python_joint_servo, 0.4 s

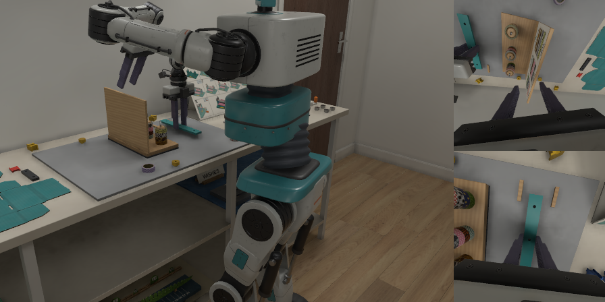R joints 92 30 -114 80 -84 68 60, 524 -182 839, 0 0 -100, -19 -98 0, 31. L joints 102 18 -93 91 75 -86 80, 568 48 1049, 45 5 -89, -11 99 0, 56. Torso joints 386. Base. Camera -456 1039 1359, 49 -79 -38, -85 -53 2
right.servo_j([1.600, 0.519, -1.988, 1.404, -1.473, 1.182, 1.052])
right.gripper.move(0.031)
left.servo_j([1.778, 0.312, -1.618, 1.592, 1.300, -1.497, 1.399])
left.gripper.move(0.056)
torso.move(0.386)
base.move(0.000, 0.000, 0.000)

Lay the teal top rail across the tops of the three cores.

right.servo_j([1.688, 0.385, -1.914, 1.345, -1.391, 1.306, 1.117])
right.gripper.move(0.000)
left.servo_j([1.732, 0.357, -1.599, 1.330, 1.296, -1.322, 0.960])
left.gripper.move(0.042)
